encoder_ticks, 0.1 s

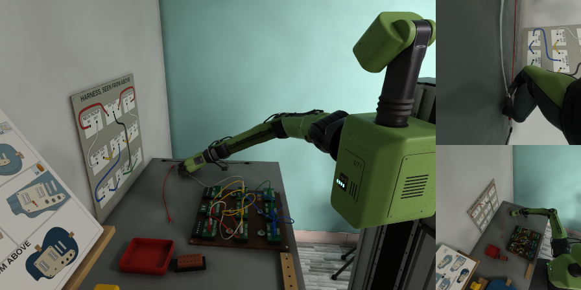R joints -23 76 73 9 19, 475 -658 803, 51 -61 -60, 81 58 10, 1, tips 16 34 106, 19 56 108, 6 44 74, -10 40 66. Torso joints 594. Base. Camera 546 500 1412, -19 -91 -38, -98 21 -2
1787,2911,2877,2148,2261,1,16,34,106,19,56,108,6,44,74,-10,40,66,594,0,0,2048

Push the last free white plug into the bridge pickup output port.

1788,2908,2875,2151,2260,0,18,35,106,19,54,107,6,43,74,-10,40,66,594,0,0,2048
